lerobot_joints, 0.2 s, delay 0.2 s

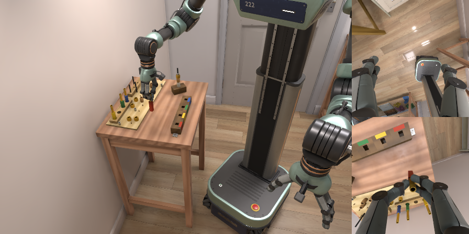R joints -13 38 110 37 -89 1, 375 -382 168, 7 1 -100, 98 20 7, 2, tips 0 -10 146, 12 9 147, -12 9 147. L joints 22 15 86 15 -108 89, 524 334 224, 0 0 -100, 0 -100 0, 126, tips 0 75 145, 12 -74 147, -12 -74 147. Torso joints 893. Base. Camera 987 371 850, -54 -54 -65, -66 75 -6
{"right_j1.pos": -13.0, "right_j2.pos": 37.9, "right_j3.pos": 110.4, "right_j4.pos": 36.6, "right_j5.pos": -88.9, "right_j6.pos": 1.0, "right_grip.pos": 1, "right_thumb_x.pos": 0.0, "right_thumb_y.pos": -10.0, "right_thumb_z.pos": 145.8, "right_index_x.pos": 11.5, "right_index_y.pos": 8.7, "right_index_z.pos": 146.8, "right_middle_x.pos": -11.5, "right_middle_y.pos": 8.6, "right_middle_z.pos": 146.8, "left_j1.pos": 22.0, "left_j2.pos": 15.2, "left_j3.pos": 86.3, "left_j4.pos": 14.9, "left_j5.pos": -108.5, "left_j6.pos": 89.0, "left_grip.pos": 100, "left_thumb_x.pos": 0.0, "left_thumb_y.pos": 75.1, "left_thumb_z.pos": 145.4, "left_index_x.pos": 11.5, "left_index_y.pos": -74.1, "left_index_z.pos": 146.5, "left_middle_x.pos": -11.5, "left_middle_y.pos": -74.1, "left_middle_z.pos": 146.5, "t1.pos": 892.7, "forward.pos": 0.0, "left.pos": 0.0, "turn_left.pos": 0.0}

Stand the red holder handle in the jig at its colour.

{"right_j1.pos": -16.0, "right_j2.pos": 21.6, "right_j3.pos": 119.7, "right_j4.pos": 22.4, "right_j5.pos": -97.4, "right_j6.pos": -16.1, "right_grip.pos": 0, "right_thumb_x.pos": 0.0, "right_thumb_y.pos": -8.0, "right_thumb_z.pos": 145.0, "right_index_x.pos": 11.5, "right_index_y.pos": 7.8, "right_index_z.pos": 146.1, "right_middle_x.pos": -11.5, "right_middle_y.pos": 7.8, "right_middle_z.pos": 146.1, "left_j1.pos": 22.1, "left_j2.pos": 15.2, "left_j3.pos": 86.2, "left_j4.pos": 14.9, "left_j5.pos": -108.5, "left_j6.pos": 89.0, "left_grip.pos": 100, "left_thumb_x.pos": 0.0, "left_thumb_y.pos": 75.2, "left_thumb_z.pos": 145.4, "left_index_x.pos": 11.5, "left_index_y.pos": -74.1, "left_index_z.pos": 146.5, "left_middle_x.pos": -11.5, "left_middle_y.pos": -74.1, "left_middle_z.pos": 146.5, "t1.pos": 892.7, "forward.pos": 0.0, "left.pos": 0.0, "turn_left.pos": 0.0}
